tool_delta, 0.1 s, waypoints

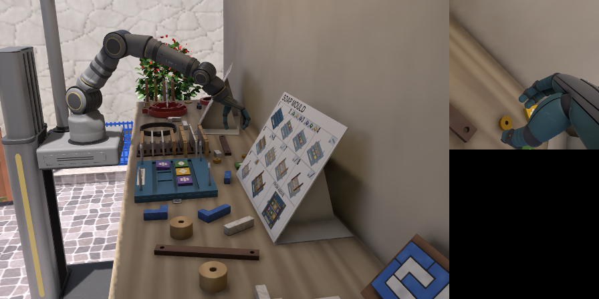R 36 376 1383, 0 100 0, 99 0 15, 46, tips 13 10 105, 18 68 106, 4 68 106. Base. Camera 490, 0 32 95, 100 0 0

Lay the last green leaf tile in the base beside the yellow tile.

R502500500500501499501t500500500i500501500m500500500 B500485501
